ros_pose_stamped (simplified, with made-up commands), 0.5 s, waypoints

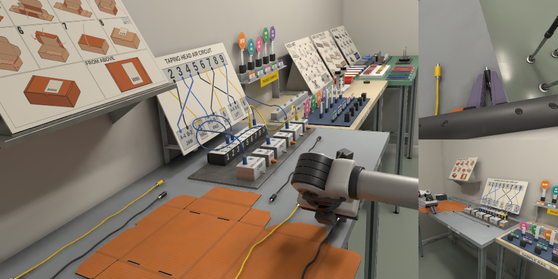R 577 173 19, -3 -71 -71, -100 5 -1, 11. Base. Camera 405 953 458, 50 -81 -30, -86 -50 -9
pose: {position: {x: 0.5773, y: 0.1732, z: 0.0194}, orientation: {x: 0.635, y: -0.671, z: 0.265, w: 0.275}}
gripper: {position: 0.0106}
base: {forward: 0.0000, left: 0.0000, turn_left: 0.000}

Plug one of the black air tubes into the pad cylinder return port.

pose: {position: {x: 0.6284, y: 0.1605, z: 0.2120}, orientation: {x: 0.542, y: -0.760, z: 0.214, w: 0.287}}
gripper: {position: 0.0004}
base: {forward: 0.0000, left: 0.0003, turn_left: 0.000}
